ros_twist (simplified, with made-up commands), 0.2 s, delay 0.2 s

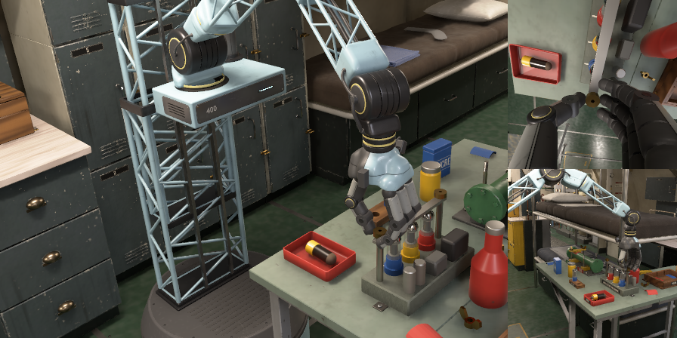R 857 -166 168, 1 0 -100, 99 16 1, 23, tips 0 -23 176, 30 19 177, 0 23 178, -30 20 178. Camera 1500 -962 826, -70 55 -45, 65 76 -9

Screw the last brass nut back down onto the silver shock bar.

twist: {linear: {x: -0.002, y: -0.002, z: -0.001}, angular: {x: 0.01, y: 0.01, z: -1.76}}
gripper: {position: 0.008}
thumb: {thumb_x: 0.000, thumb_y: 0.000, thumb_z: 0.000}
index: {index_x: 0.000, index_y: 0.000, index_z: 0.000}
middle: {middle_x: 0.000, middle_y: 0.000, middle_z: 0.000}
ring: {ring_x: 0.000, ring_y: 0.000, ring_z: 0.000}
